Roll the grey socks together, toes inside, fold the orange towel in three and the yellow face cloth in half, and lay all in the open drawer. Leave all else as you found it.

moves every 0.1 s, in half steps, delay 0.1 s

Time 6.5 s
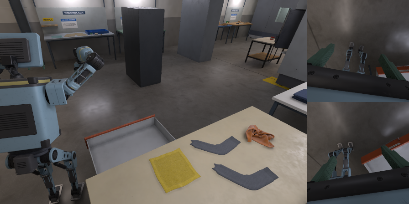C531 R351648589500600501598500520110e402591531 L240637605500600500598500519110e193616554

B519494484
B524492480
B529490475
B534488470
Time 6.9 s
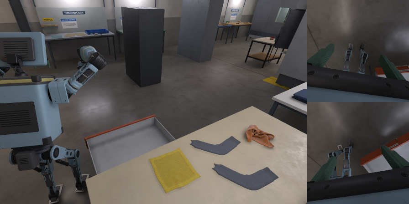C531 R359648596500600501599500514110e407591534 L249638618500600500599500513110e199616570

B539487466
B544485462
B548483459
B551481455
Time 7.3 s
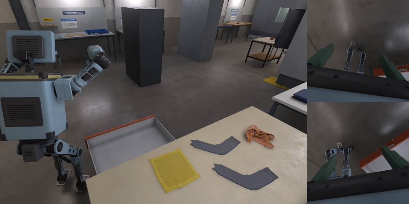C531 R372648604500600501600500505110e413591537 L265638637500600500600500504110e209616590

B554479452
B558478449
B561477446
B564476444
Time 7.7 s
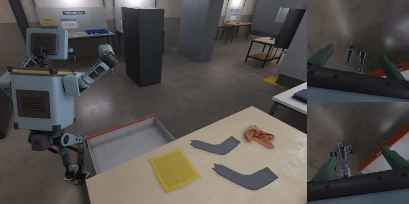C531 R398648616500600501599500488110e428591544 L298638666499600500599501487110e237616633

B566475442
B567475441
B568474440
B569473439
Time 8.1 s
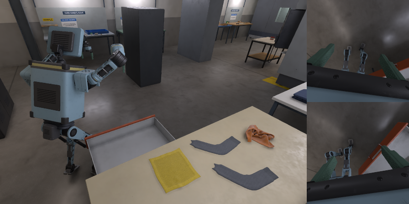C531 R427648624500600501596500471110e443591548 L337638691499600500595501470110e271616669

B569473438
B569473438
B569474439
B569474440
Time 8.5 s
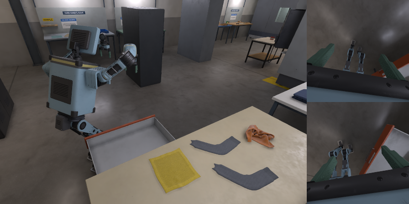C531 R458648626500600501588500453110e460591548 L382638709499600500588501452110e313616699

B567475441
B565475442
B563476444
B561477447
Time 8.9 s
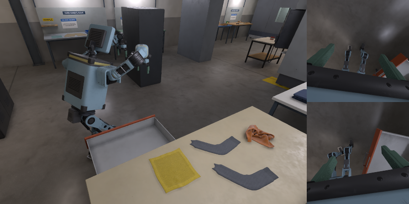C531 R487648623500600501579500439110e475591546 L427638718499600500578501438110e357616720

B558479449
B554480452
B551481455
B547483459
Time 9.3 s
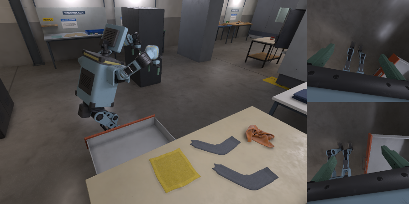C531 R511648617500600501569500428110e488591542 L465638719499600500569501427110e396616731

B543485463
B538487467
B533488471
B528490475
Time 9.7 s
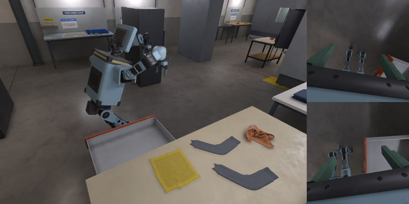C531 R527648611500600501562500421110e496591538 L491638717499600500561501421110e424616736

B523492479
B518494484
B512496489
B507498495
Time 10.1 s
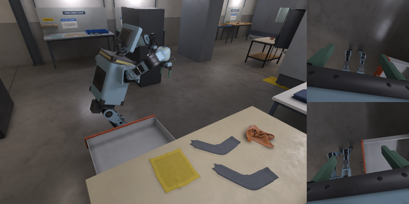C531 R535649606500600501557500418110e500591536 L504638714499600500557501418110e438616737

B503500498
B504500496
B508500491
B513500486
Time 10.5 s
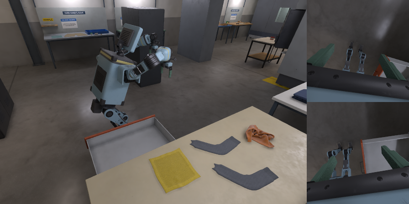C531 R535648605501600501556500417110e501591536 L507638714500600501555500417110e442616738

B518501481
B523501476
B527501471
B531501466
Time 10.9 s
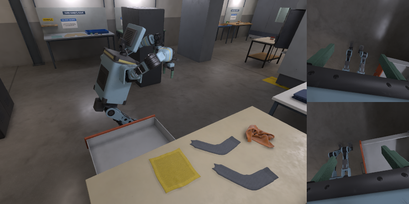C531 R541648602501600500550500414110e502591535 L520638712500600500550501413110e457616740

B535500462
B539500458
B543500453
B547500449
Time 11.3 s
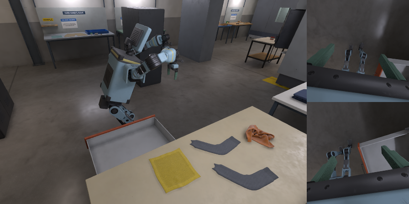C531 R551648594501600500539500408110e504591532 L544638706500600501538501408110e485616742

B551500445
B554500442
B557500438
B560500435
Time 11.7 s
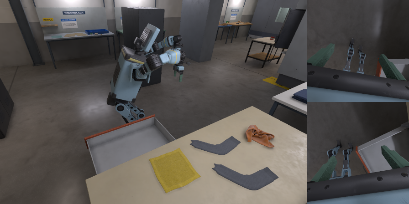C531 R563648582501600500523500403110e505591529 L575638693500600501522501402110e523616739

B563499432
B566499430
B568499427
B570499424
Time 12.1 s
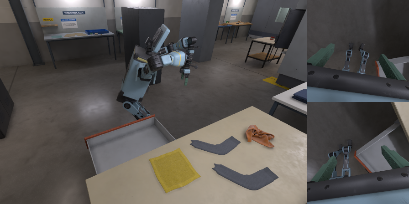C531 R575648564501600500502500400110e507591525 L610638671500600501501501400110e568616726

B571498422
B573498421
B574498420
B575498419
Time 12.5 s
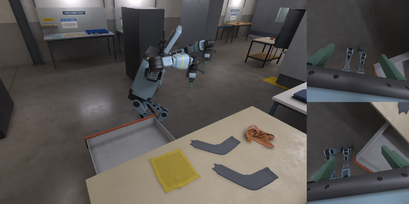C531 R583648542501600500478500402110e508591519 L642638637500600501477501403110e615616701

B576498418
B576498418
B576498418
B576498418
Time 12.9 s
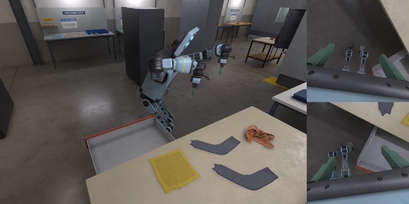C531 R585648518501600500455500411110e507591514 L666638595500600501454501411110e655616664

B575499418
B574499419
B574498420
B573498422
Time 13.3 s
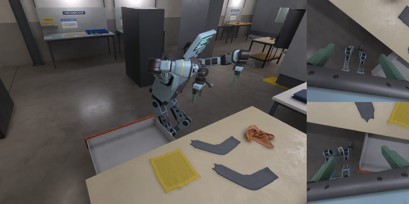C531 R582648494501600499435500424110e505591509 L679638550500600500434500425110e685616618

B571499424
B568499426
B566499428
B564499430
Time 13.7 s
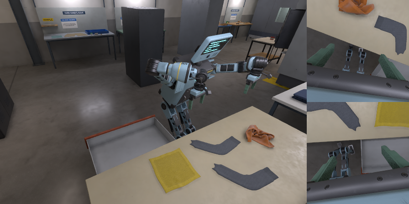C531 R575648475501600499421500439110e503591506 L681638510500600501420501439110e699616583

B562499433
B559499436
B556500440
B552500444
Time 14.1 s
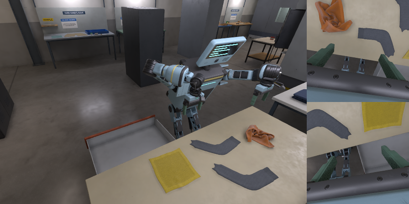C531 R563648456500600499410500457110e499591502 L674638467500600500409501458110e708616529

B548500448
B545500451
B541501455
B537501459
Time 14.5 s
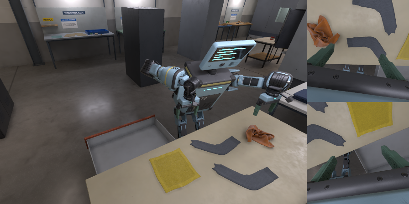C531 R552648446500600499404500471110e496591500 L664638440501600500404501472110e707616496

B533501464
B529501469
B525500474
B520500479
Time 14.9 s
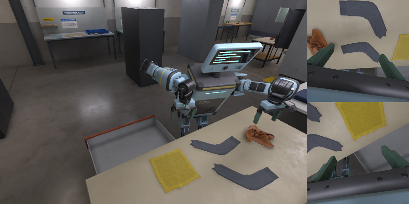C531 R545648439500600499402500481110e494591499 L656638423501600500402501482110e703616474

B515501483
B511501488
B506500493
hold
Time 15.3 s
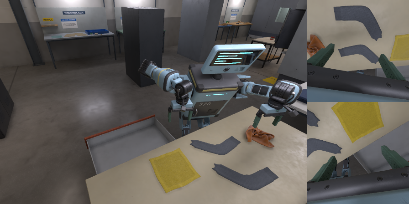C531 R542648437500600499401500484110e494591499 L652638417501600500401501486110e702616466

hold
hold
hold
hold
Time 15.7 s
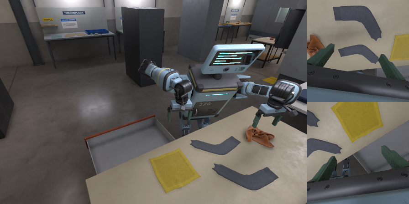C531 R542648438500600499401500485110e493591499 L652638417501600500401501486110e701616466

hold
hold
hold
B497499502
B487497507
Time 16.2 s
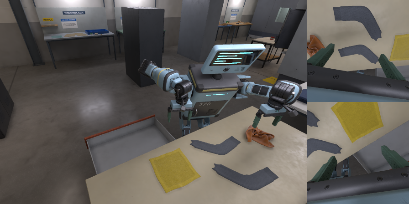C531 R542648438500600499401500484110e493591499 L652638417501600500401501485110e701616467

B472493516
B460490522
B456489524
B463491520
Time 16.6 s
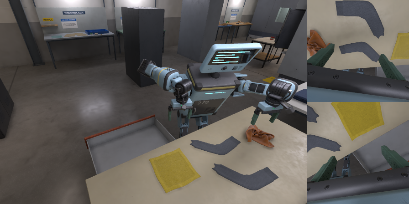C531 R542648446500600499402500480110e490591506 L653638431500600500402501481110e700616485

B479494512
hold
hold
hold
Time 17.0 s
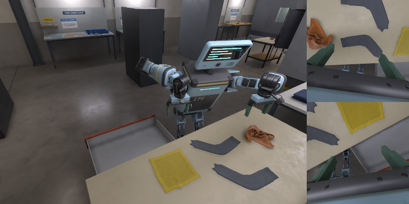C531 R541648452500600499403500477110e489591509 L653637441501600500403501478110e699616493

hold
hold
hold
hold
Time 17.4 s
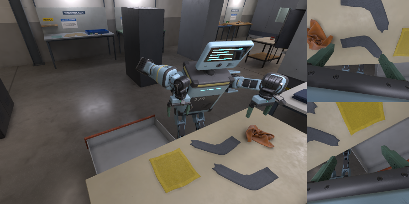C531 R542648451500600499403500477110e489591508 L653638440501600500403501478110e699616492

hold
hold
hold
R498500499
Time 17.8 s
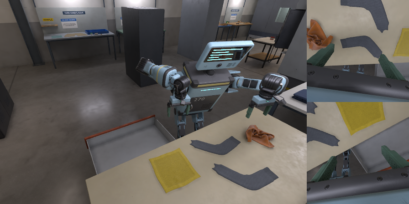C531 R542648451500600499403500477110e489591508 L653638439501600500403501478110e699616492

R491502495499506497500
R476502490497514495500
R459506485497522491500
R445512482496530486500
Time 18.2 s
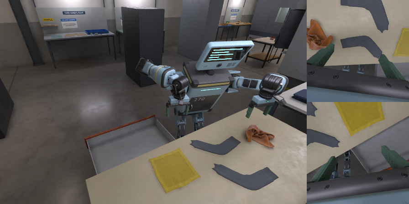C531 R540649450502600498402502481110e487593509 L654638439500600500403501478110e699616492

R433520478497536482500
R430530475499542479500e452566524
R430544475501544477500e455576523
R438558476503544478500
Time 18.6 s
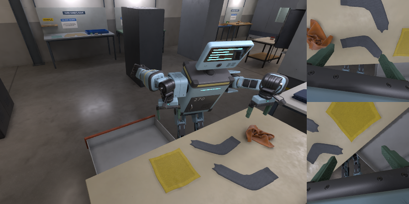C531 R524654445516599494402517512110e475609515 L653638439500600500403501478110e699616492

R450570478507540477500
R466574476509536478500e473594498
R483578475511532478500e481600488
R497576476510526482500e491590482
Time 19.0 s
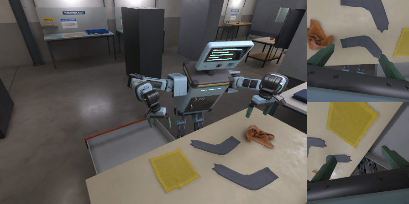C531 R514669440531595492414531540110e469630515 L653638440500600500403500478110e699616492

R509570480511520487500e499574479
R516560482510516489500
R518542485507510492500
R513530492506506494500e504528487
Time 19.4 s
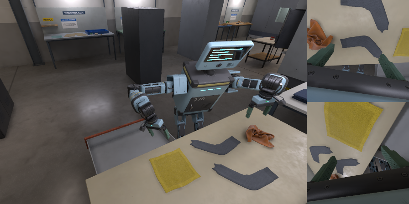C531 R516683436540592494425536555110e469644510 L653638439501600500403501478110e699616492

R508514494e502508492
Re501500498
R500500500
hold
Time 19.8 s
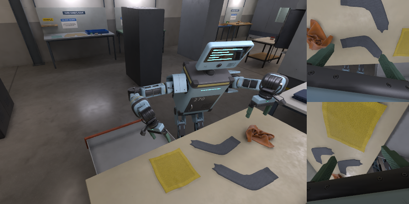C531 R518686435542591496426537557110e470645509 L653638439501600500403501478110e699616492

hold
R509504499499500502491 L503508497500500500490
R523508495501500503481 L511522491498498499481e514502502
R554518488500500506500e524568459 L526550477494496498500e528498511
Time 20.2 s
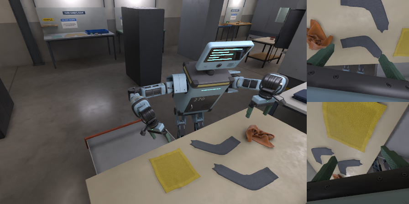C531 R519687435541591496426536557094e471648508 L654639439501600500403501478102e700617492

R584526481499500510491e538584441 L540574467492496498486e537500516
R606536477500500513500e556586424 L551596458492494498500e541522511
R617534475500500515491 L555602453490494499490e537544503
R622536474500500515500 L555606453489494496500e533552502
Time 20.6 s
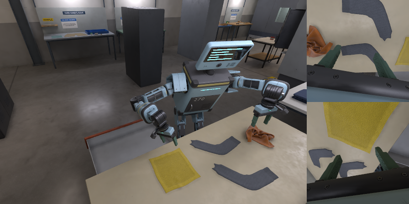C531 R538692431534594496424531557075e482665493 L663656432503600495403501474074e708621494

R620536474500500515491 L555606453489492496491e528556503
R620534474500500515500 L555604453489492496500e522552503
R622538474500500515490 L557608453489492496490e515554499
R622538474500500515500 L557606453489494496500e511552499
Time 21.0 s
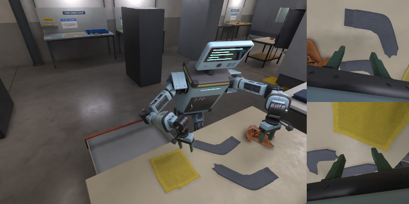C531 R564700425524597496421522557057e503675476 L675679421506599487405501469055e712633494

R619536475500500515491 L555606453488494498493
R619536475500498515500e604494445 L555604453488492498500
R617536475500498515500e606486452 L552602456489494496500
R611534475498500512500e608490464 L544588462489494496500
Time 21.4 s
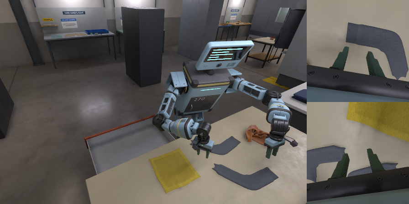C531 R590709420513599496418513556045e526675464 L687702411508598479407500464044e712645494

R598530481499500510500 L536568467490496497500
R565520487500500506500 L523540480
R534510492499500504500 L509516492498498499500
R511504497 L499502497
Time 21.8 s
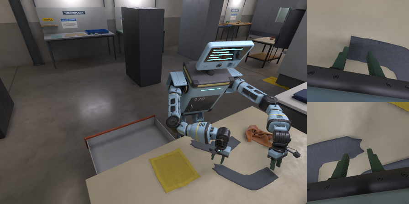C531 R608714416506600496417507556045e543674461 L694714406510596475408500462044e710650493

R503502499
hold
R500500500
R500500500 L502500501
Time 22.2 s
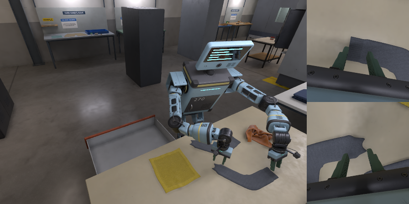C531 R609714416505600496417507556045e543674461 L693715406511596475408500461044e710650493

R500506500 L500506500
R500514500 L500514500
R501528503 L498528499
R501540503 L500540500
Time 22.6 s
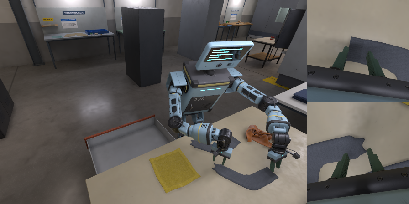C531 R609717416505600496417507556045e543675461 L693717406511596475408500461044e709652493

R501550503501500498500 L500550500
R504552501 L500552500
R501552503 L498550499
R501544503 L498544499
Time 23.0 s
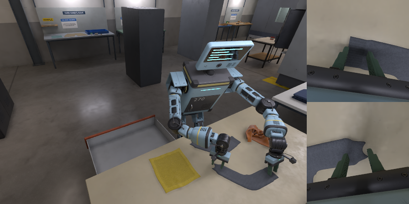C531 R609728417506600496417507556045e544680463 L693728406511596475408500461044e706658492

R501532503 L500532500
R503520499 L499528502
R501514496 L499522504
L498516506502500501500
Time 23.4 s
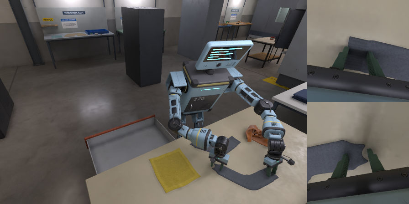C531 R609732418506600496417507556045e544681464 L693730405511596474408500461045e705659492

hold
R501514498
hold
hold
R503516499501500498460 L499518504502500501490
